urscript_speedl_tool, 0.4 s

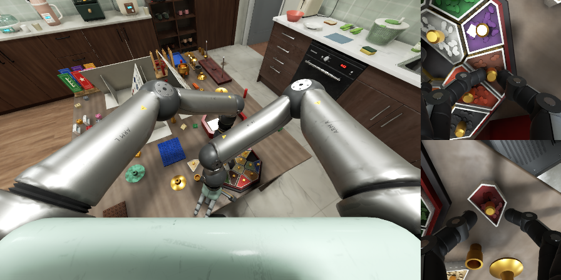R 10 660 152, -1 100 -3, -49 -3 -87, 31, tips 0 -25 145, 23 98 133, 0 23 146, -23 103 129. L 48 665 376, -11 98 -19, -84 1 55, 10, tips 0 15 145, 23 -78 145, 0 -12 147, -23 -80 145. Base. Head 0 56. Camera 722, 0 83 56, 100 0 0

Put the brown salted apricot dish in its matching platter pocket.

speedl(in_tool([0.001, -0.002, 0.034, 0.00, 0.00, 0.00]), a=5) # right
rq_move(214) # right
set_thumb([0.000, 0.012, 0.000]) # right
set_index([0.000, 0.000, 0.000]) # right
set_middle([0.000, -0.012, 0.000]) # right
set_ring([0.000, 0.000, 0.000]) # right
speedl(in_tool([0.002, 0.002, -0.014, 0.00, 0.00, 0.00]), a=5) # left
rq_move(225) # left
set_thumb([0.000, 0.010, 0.001]) # left
set_index([0.000, -0.003, -0.001]) # left
set_middle([0.000, -0.011, 0.001]) # left
set_ring([0.000, 0.000, 0.000]) # left
set_base([0.000, 0.000, 0.000])
set_head([0.00, 0.00])
